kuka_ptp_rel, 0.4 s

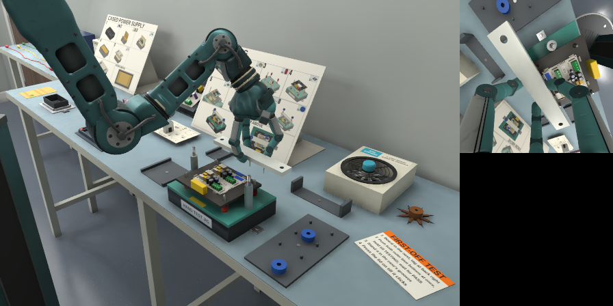R joints -32 13 112 -28 -94 -143, 443 167 145, 1 1 -100, -97 26 -1, 46, tips 0 -33 154, 24 14 154, -29 17 153. Torso joints 743. Base. Camera 427 -644 567, -4 88 -46, 100 4 -1

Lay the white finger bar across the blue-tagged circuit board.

PTP_REL {A1 -4.73, A2 -6.84, A3 10.85, A4 -2.74, A5 -5.36, A6 1.22}
GRIP(31.1)
